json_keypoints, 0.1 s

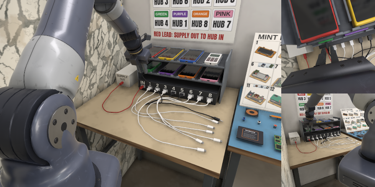R 683 -131 124, 37 -19 -91, -44 -90 1, 17. Base. Camera -161 -204 471, 87 10 -49, 7 -100 -7
{"arm": {"points": [638.6, -108.4, 232.7, 691.3, -114.2, 123.5, 675.3, -147.3, 123.7]}, "base": [0.0, 0.0, 0.000]}

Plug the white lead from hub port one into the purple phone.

{"arm": {"points": [614.0, -91.4, 239.9, 665.7, -102.7, 130.6, 646.3, -134.0, 130.9]}}
